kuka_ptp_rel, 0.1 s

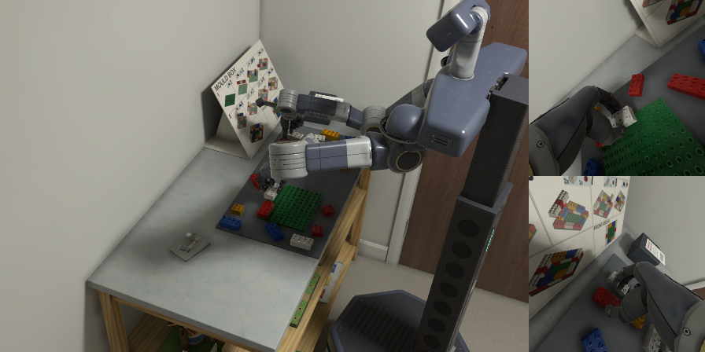R joints -16 53 -18 47 -23 -102 92, 612 -107 61, 1 0 -100, 34 -94 0, 39, tips 15 19 125, 24 74 126, 7 74 125, -10 40 66, -21 39 60. L joints 45 90 -121 110 35 -62 102, 478 190 63, 0 0 -100, -98 -21 0, 26, tips 14 -27 124, 24 -67 125, 7 -68 125, -11 -43 56, -22 -41 51. Torso joints 604. Base. Camera -300 1441 1269, 43 -66 -62, -83 -56 3

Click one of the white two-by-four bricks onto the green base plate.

R: PTP_REL {A1 -0.23, A2 0.25, A3 0.23, A4 -0.94, A5 -0.05, A6 -0.03, A7 1.10}
R: GRIP(39.8)
L: GRIP(11.0)
